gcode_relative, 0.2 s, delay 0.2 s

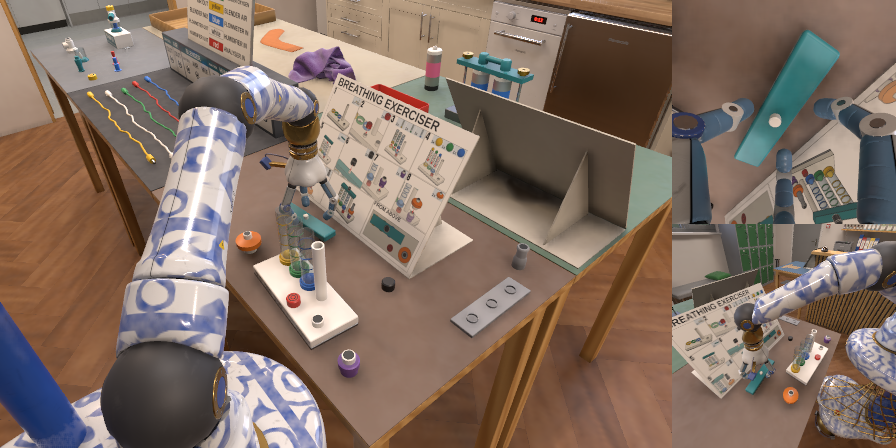R 499 415 36, 0 -1 -100, 99 10 0, 65, tips 0 -41 146, 35 20 146, -35 20 146. Base. Camera 44 -307 658, 47 64 -61, 79 -61 -3

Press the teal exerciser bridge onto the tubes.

G91 G1 X0.8 Y0.4 Z-0.6 A0.0 B0.0 C0.0 S64.8
M100 (thumb) 0.0 1.4 -0.7
M100 (index) -1.6 -1.0 -0.2
M100 (middle) 1.5 -0.6 0.4
